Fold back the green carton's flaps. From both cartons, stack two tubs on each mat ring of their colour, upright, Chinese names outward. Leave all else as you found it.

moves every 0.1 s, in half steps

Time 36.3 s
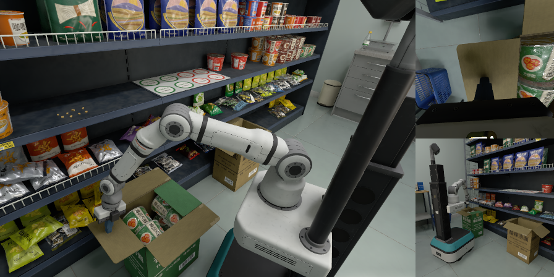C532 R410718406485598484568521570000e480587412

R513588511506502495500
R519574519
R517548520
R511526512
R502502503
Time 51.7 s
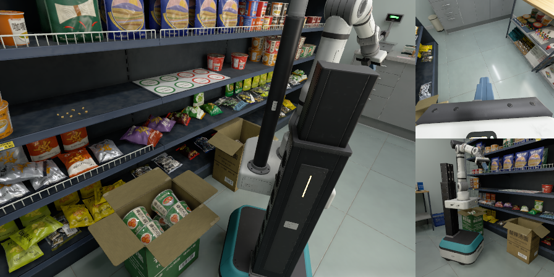C532 R705562532564567538552500414000e601500449

B499500550
B499500566
B500500580
R498500501 B501501592
B501500603
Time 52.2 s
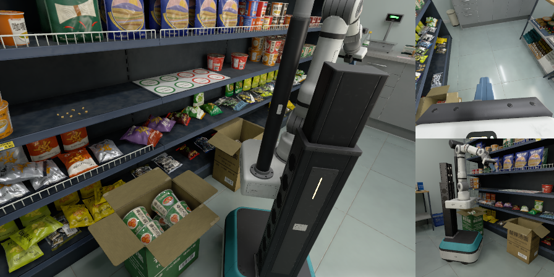C532 R686563549556567549566500425000e599500449

R500500500 B500500609
B502502608
B501501602
B501500591
B501503577
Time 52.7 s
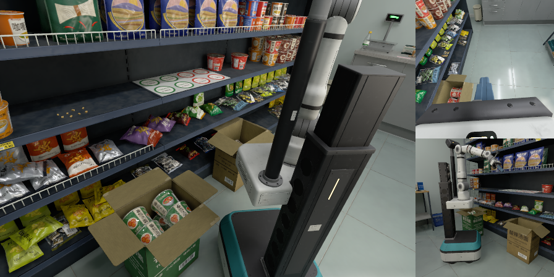C532 R657562567542567561583500444000e597500449

B501502559
R504500499 B500501539
R505500496
R498500501
R506500498
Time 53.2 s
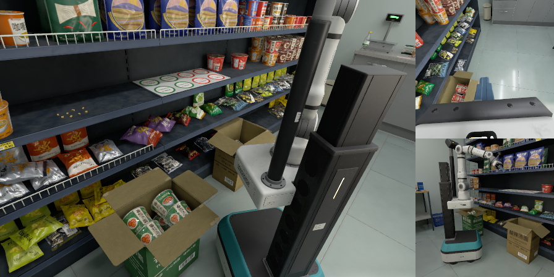C532 R647563571537567564586500450000e595500449

hold
hold
hold
hold
hold
hold
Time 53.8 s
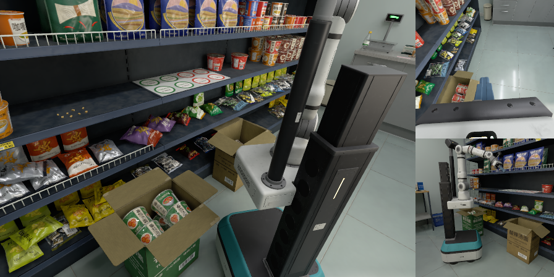C532 R647563571537567564587500450000e595500449

R488508501498498501522 B500500500
R472518503496494501500
R444538504490484500500
R416556504486478501500
R394570501484472502500
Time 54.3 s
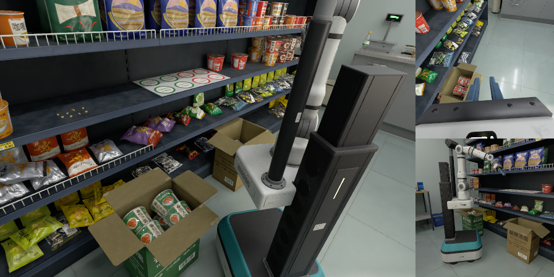C532 R634572572530572563592497461022e596500449

R385574495483470500500
R382574487482468499500
R383574482480466500500
R382574474480466500500
R383572469480466497500
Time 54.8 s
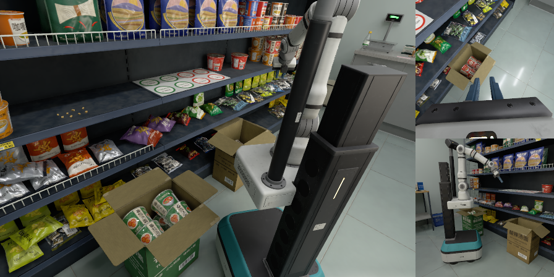C532 R604591567514582556599491489022e596500452

R385570460480464497500
R385570455480462497500
R388570448481462494500
R390568444481460494500
R394566439481458494500
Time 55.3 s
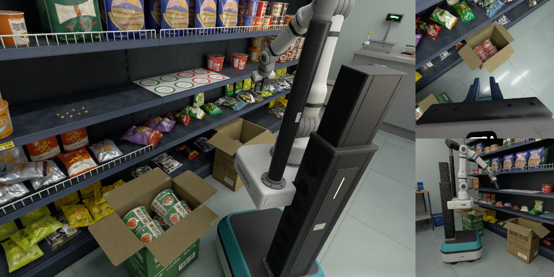C532 R575609555502590544596486525022e595500457

R396564432481458491500
R399562425481458491500
R401562421481456491500
R404560419483454490500
R405558418485452489500
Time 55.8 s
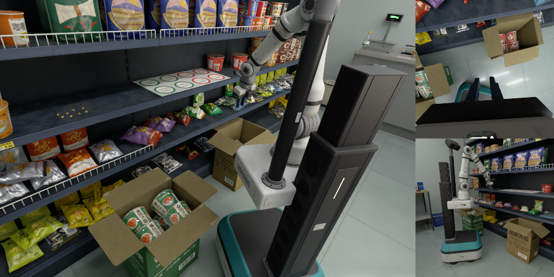C532 R549624535497596529578484561022e588501465

R406556415485452489500
R409556413486450488500
R409556413486450488500
R409554413488450487500
R410554414489450488500
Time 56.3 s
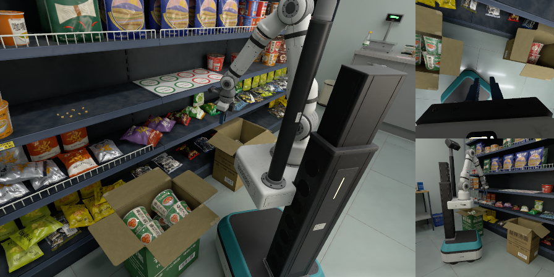C532 R526639513499598518542484589022e572505471

R410554414490450490500
R410556414493452490500
R410556414494454492500
R410556414495456494500
R410558417495458494500
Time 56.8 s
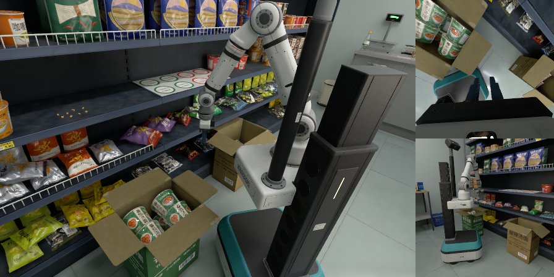C532 R503653491502599513501487599022e548514469

R410560417496460495500
R412562416498460497500
R414562416496462498500
R416564415496464498500
R417568417497468500500
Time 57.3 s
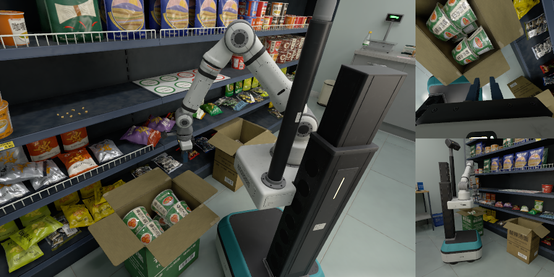C532 R481669470502599511468490594022e527528460

R420570415498468501500
R422570413500470503500
R424572412500470503500
R426574413498472504500
R431578412498474504500
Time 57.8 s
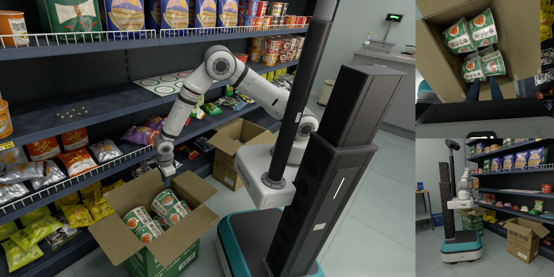C532 R462688447498599511445490583022e511548446

R432578411499474506500
R437580410499474506500
R444578417498476507500
R453574425498480507500
R467554448499486506500
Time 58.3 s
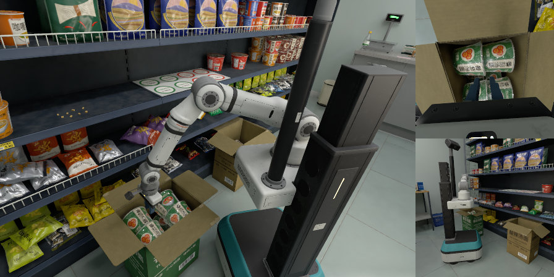C532 R448708426492599510430488570022e502570432

R482532471498492504500
R490512490
hold
hold
R500500500
R500502500
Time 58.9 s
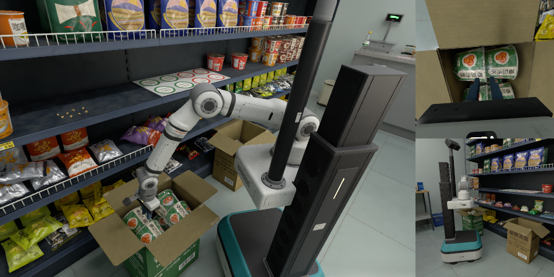C532 R446710424491599508428487568022e502575430

R500512500
R498524501501502502500
R497544502
R497558502503504500500
R496560505
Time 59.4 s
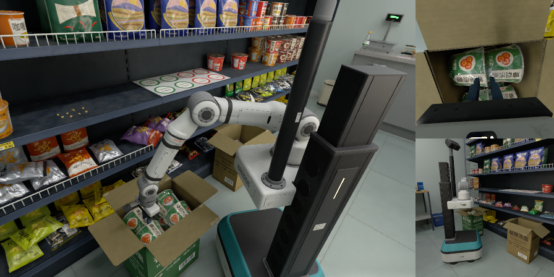C532 R445720424491599510430486570022e500582429

R496550505501502502500
R496538505
R497530502
R498520501
R498512501
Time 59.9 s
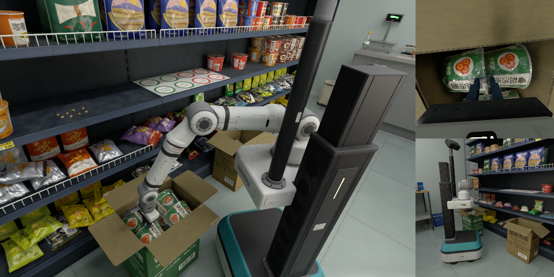C532 R444728425490599510430486570022e499591429

R501512502500500500478
hold
hold
hold
hold
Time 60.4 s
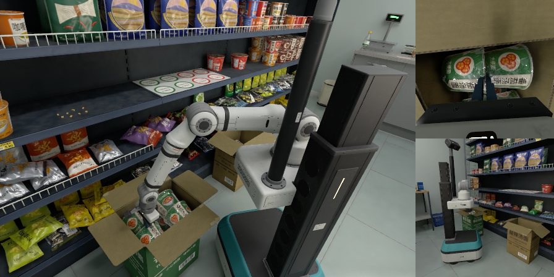C532 R444728425490599510430486570004e499592429

hold
hold
hold
hold
hold
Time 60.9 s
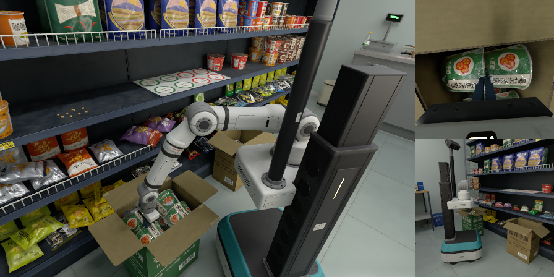C532 R444728425489599510430485570003e499592429

R502504503
R504500502
R503490500
R503476500
R503452500
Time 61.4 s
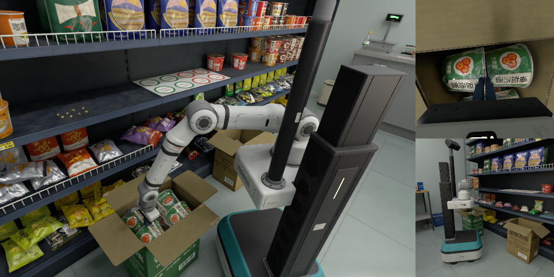C532 R445726425490599510430486570003e499590429

R502430499
R500420500
R500412500499500498500
R501406502
R500410503500500500500
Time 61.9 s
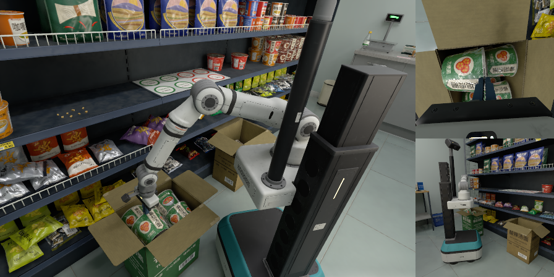C532 R445704425490599510430486570003e502572430

R502418506506500505500
R504420509513500511500
R507418510520500517500
R509418509526500523500
R509420506530500528500
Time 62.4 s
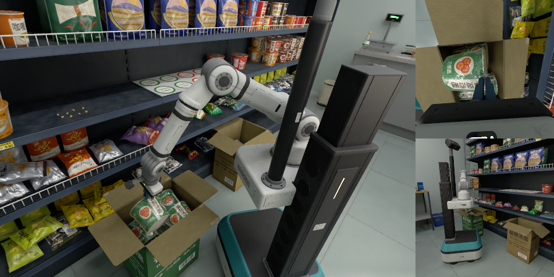C532 R447684428477594525433466566004e510554428

R510420507531500529500
R508416511530500530500
R507412517526500528500
R510410535520502520500
R517410554512504513500
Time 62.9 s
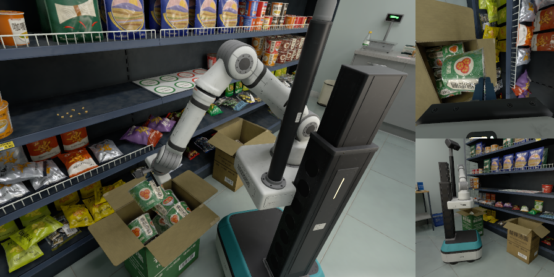C532 R449661433457579544445438556003e521539424

R525412576504506505500
R532414588500508500500
R538418596498508497500
R543422597496506495500
R547424599496506495500
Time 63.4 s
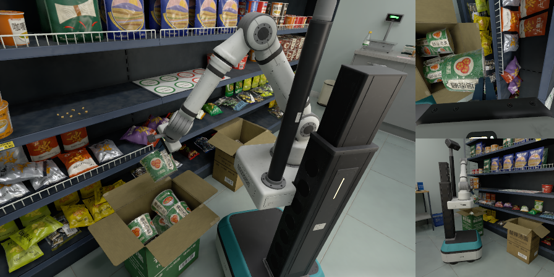C532 R459640457460580545447440560003e536521439

R549426601498506497500
R549428601497506500500
R551430601497506500500
R551432604500506500500
R549434605500506500500
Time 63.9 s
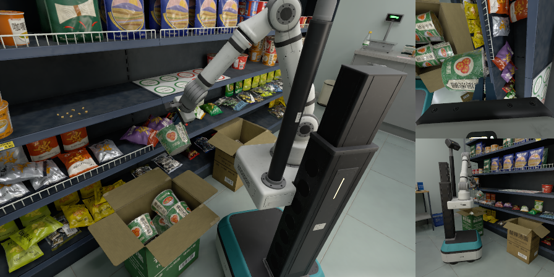C532 R472622484463581546450441564003e556508452

R547436605501506502500
R543436607504506502500
R539438611504506502500
R534440614505506504500
R529440618506508505500
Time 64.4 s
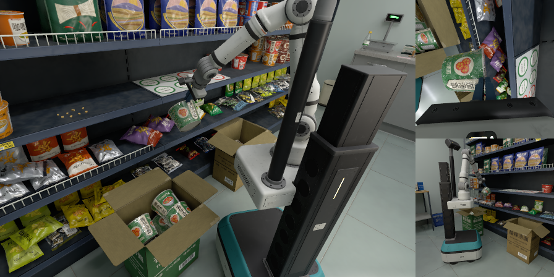C532 R483607512464579549454439565003e572503459

R527440619508510504500
R521440621508510504500
R520442622509510506500
R518446623509512506500
R519448625511512505500
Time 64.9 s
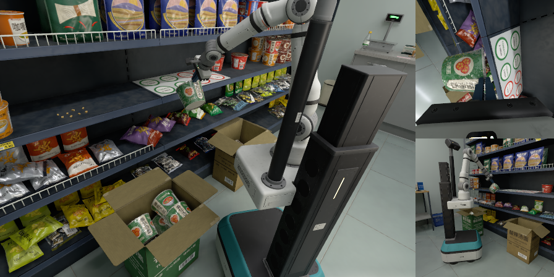C532 R489592544466574558463433564003e576503464

R520450626511512505500
R521450628509512506500
R523454627509514506500
R525458623511514505500
R523466607510510503500
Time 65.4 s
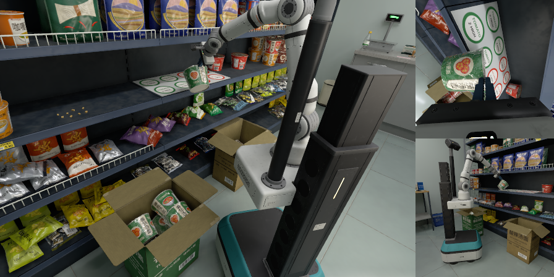C532 R495581576470568567473427562003e573505474

R520472585507508502500
R513482555504506502500
R507490530503504500500
R502494513503502500500
hold
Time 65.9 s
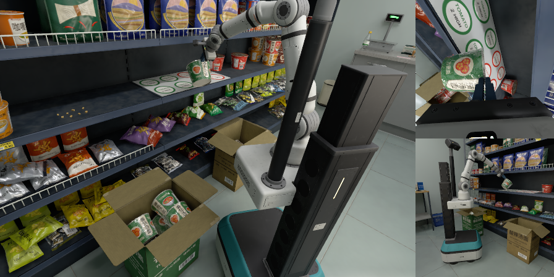C532 R498577587472566570475425561003e571507480

hold
hold
R489500505501500502500
R475500516504500502500
R454506531510500503500
R440512544514500505500
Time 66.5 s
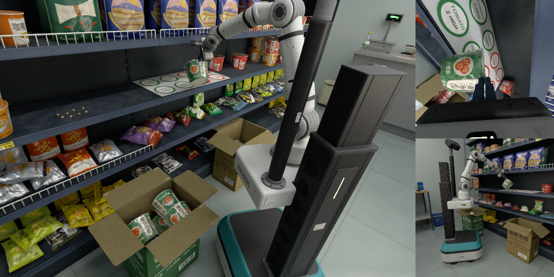C532 R493578590471563572477423559003e568509483

R437518546515500507500
R439518542518500507500
R452518530518500507500
R467520519515500507500
R483518510511500505500
